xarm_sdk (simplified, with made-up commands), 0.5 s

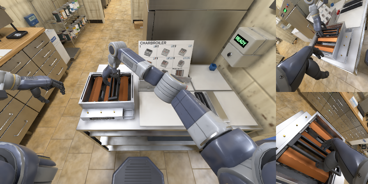R 568 155 153, 7 -25 -97, -3 97 -25, 49, tips 15 15 125, 23 79 125, 6 79 125, -10 43 56, -22 42 51. L 403 403 238, -1 -1 -100, -76 65 0, 56, tips 15 -11 125, 24 -82 125, 6 -82 125, -10 -40 66, -21 -39 60. Base. Head 0 52. Camera 110 3 647, 61 0 -79, 0 -100 0
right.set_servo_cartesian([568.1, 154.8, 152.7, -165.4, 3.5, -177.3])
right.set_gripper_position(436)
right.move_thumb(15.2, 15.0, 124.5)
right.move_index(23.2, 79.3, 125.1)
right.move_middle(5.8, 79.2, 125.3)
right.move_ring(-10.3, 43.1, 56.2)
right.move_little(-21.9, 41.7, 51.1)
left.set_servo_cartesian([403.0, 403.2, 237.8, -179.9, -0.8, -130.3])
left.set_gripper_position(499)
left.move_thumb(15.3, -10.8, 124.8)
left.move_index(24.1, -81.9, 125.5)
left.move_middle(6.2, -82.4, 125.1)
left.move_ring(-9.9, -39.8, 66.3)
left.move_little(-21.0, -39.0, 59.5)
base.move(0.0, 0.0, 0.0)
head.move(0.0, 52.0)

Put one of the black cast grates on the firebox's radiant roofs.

right.set_servo_cartesian([561.6, 156.1, 146.6, -165.4, 3.0, -177.2])
right.set_gripper_position(304)
right.move_thumb(18.8, 62.0, 106.5)
right.move_index(21.3, 53.8, 119.1)
right.move_middle(5.1, 54.0, 117.0)
right.move_ring(-10.7, 42.6, 55.8)
right.move_little(-21.5, 41.7, 51.0)
left.set_servo_cartesian([402.6, 403.4, 238.0, -179.9, -0.8, -130.3])
left.set_gripper_position(498)
left.move_thumb(15.2, -11.1, 124.8)
left.move_index(24.0, -81.2, 125.5)
left.move_middle(6.2, -82.7, 125.1)
left.move_ring(-9.9, -39.9, 66.3)
left.move_little(-20.8, -38.9, 59.5)
